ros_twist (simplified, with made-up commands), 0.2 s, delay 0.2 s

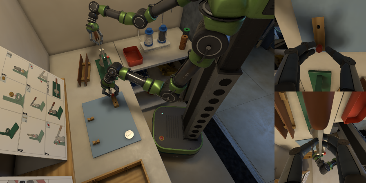R 691 -259 224, -34 41 -85, -86 -49 11, 2, tips 0 -11 144, 12 8 146, -12 8 146. L 547 95 70, -9 -2 -100, 96 28 -9, 25, tips 0 21 146, 12 -20 146, -12 -21 146. Base. Camera 293 754 993, 7 -60 -80, -100 -9 -2

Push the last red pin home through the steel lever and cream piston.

right_twist: {linear: {x: 0.000, y: 0.000, z: 0.000}, angular: {x: 0.00, y: 0.00, z: 0.00}}
right_gripper: {position: 0.000}
right_thumb: {thumb_x: 0.000, thumb_y: 0.000, thumb_z: 0.000}
right_index: {index_x: 0.000, index_y: 0.000, index_z: 0.000}
right_middle: {middle_x: 0.000, middle_y: 0.000, middle_z: 0.000}
left_twist: {linear: {x: 0.000, y: 0.000, z: 0.000}, angular: {x: 0.00, y: 0.00, z: 0.00}}
left_gripper: {position: 0.015}
left_thumb: {thumb_x: 0.000, thumb_y: 0.000, thumb_z: 0.000}
left_index: {index_x: 0.000, index_y: 0.000, index_z: 0.000}
left_middle: {middle_x: 0.000, middle_y: 0.000, middle_z: 0.000}
cmd_vel: {linear: {x: 0.000, y: 0.000}, angular: {z: 0.00}}
